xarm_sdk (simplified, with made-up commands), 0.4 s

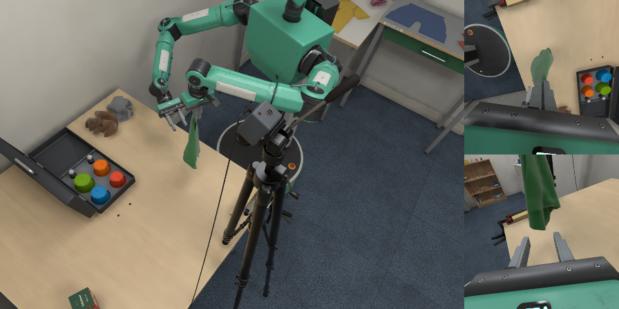R 603 -40 185, 11 94 -31, 99 -11 0, 44. L 631 117 419, 0 0 -100, 99 -15 0, 2. Base. Camera 1176 810 1418, -44 -39 -81, -76 64 11
right.set_servo_cartesian([603.1, -39.7, 185.3, 179.9, -71.8, 83.6])
right.set_gripper_position(338)
left.set_servo_cartesian([630.8, 117.3, 419.1, 180.0, 0.2, 81.3])
left.set_gripper_position(15)
base.move(0.0, 0.0, 0.0)

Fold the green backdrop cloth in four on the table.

left.set_servo_cartesian([630.7, 117.2, 419.3, 180.0, 0.2, 81.4])
left.set_gripper_position(5)
base.move(0.1, -0.1, 0.0)
